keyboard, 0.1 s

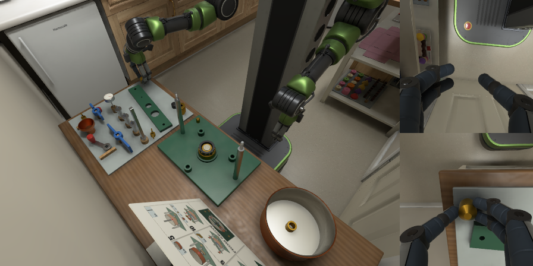R -277 596 761, 0 100 0, 75 0 -66, 20, tips 0 -19 146, 12 18 147, -12 18 147. L 296 700 519, 0 100 0, 72 0 70, 34, tips 0 26 146, 12 -25 147, -12 -25 147. Base. Camera 1429, -3 80 60, 100 4 0

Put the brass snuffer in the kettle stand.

R> x17 thumb 0 5 -3 index 0 -4 -2 middle 0 -4 -2
